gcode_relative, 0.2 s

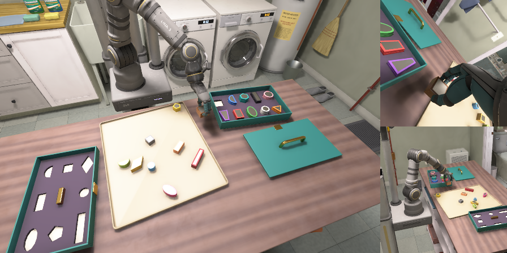R 406 260 950, 0 0 -100, 99 11 0, 35, tips 13 15 105, 20 63 105, 6 63 106. Base. Camera 901 40 1478, -61 21 -76, 30 95 2

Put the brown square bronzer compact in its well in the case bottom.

G91 G1 X-27.2 Y38.2 Z-1.3 A-0.4 B0.1 C-3.8 S20.7
